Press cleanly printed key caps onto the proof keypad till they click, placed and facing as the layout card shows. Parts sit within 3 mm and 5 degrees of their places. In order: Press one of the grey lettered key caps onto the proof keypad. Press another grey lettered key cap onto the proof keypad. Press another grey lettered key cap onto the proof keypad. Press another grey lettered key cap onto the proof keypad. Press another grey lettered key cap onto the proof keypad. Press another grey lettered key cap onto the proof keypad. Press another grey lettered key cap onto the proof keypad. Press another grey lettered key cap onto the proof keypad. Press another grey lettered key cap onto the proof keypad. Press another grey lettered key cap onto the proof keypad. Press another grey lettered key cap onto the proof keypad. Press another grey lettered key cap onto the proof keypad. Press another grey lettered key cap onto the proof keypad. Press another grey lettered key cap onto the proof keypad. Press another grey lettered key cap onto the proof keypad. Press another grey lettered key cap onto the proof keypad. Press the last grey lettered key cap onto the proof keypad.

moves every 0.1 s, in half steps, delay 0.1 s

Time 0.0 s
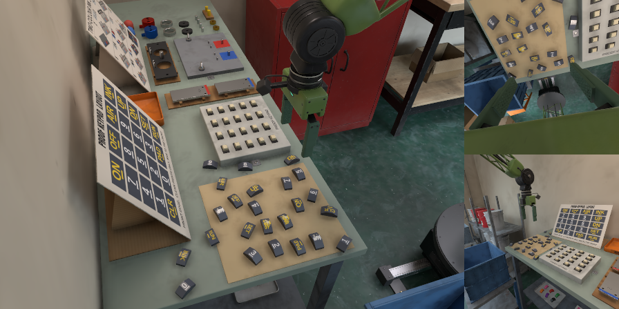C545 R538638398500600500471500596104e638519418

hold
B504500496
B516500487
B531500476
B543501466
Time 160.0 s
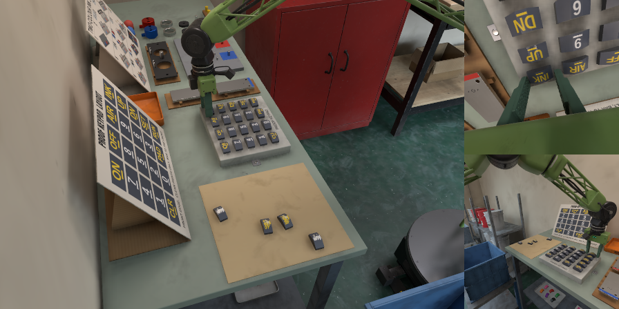C545 R483685479503600492529491405046e577561466

R502418498
R509368493
R517354490
R519382488502500500524
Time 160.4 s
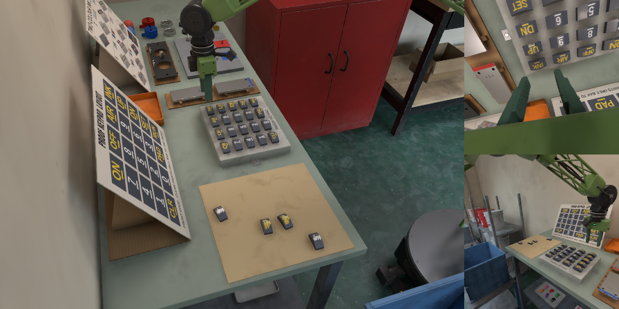C545 R484665478502600492529492405046e582551465

R521432490506500503500
R519474492508500503500
R513494495510500501500
R508498497508500501500
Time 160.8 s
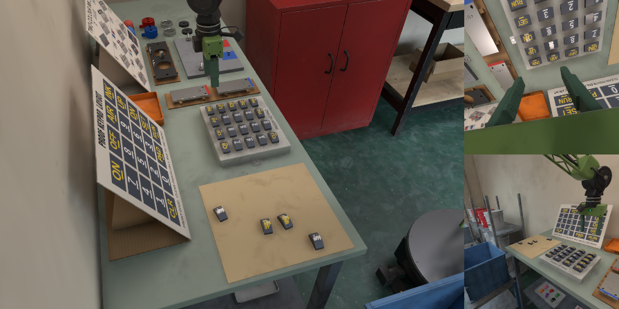C545 R488652476501600497529497404070e589537461

hold
R500500500502500500500
hold
hold
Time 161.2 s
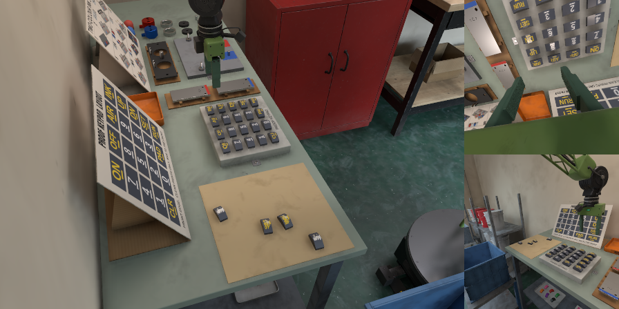C545 R489652476500600500529500404070e590536460

hold
hold
hold
hold
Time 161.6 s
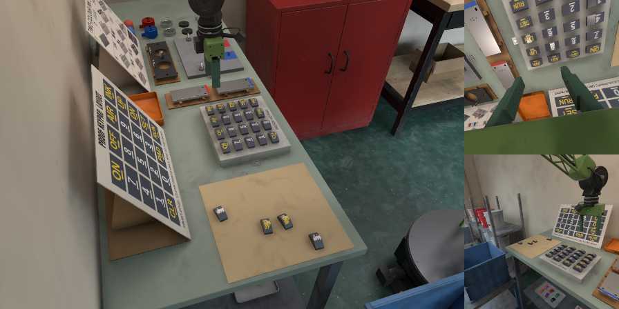C545 R489652476500600500529500404070e590536459

hold
hold
hold
hold
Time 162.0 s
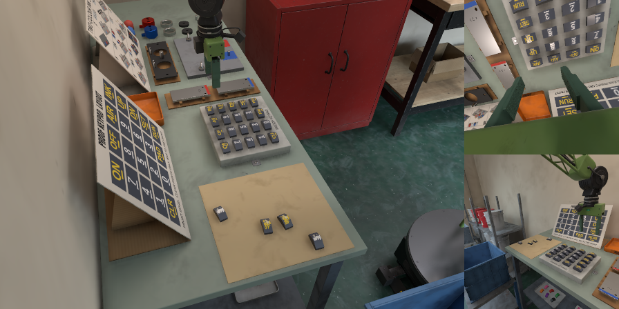C545 R489652476500600500529500404070e590536459

done
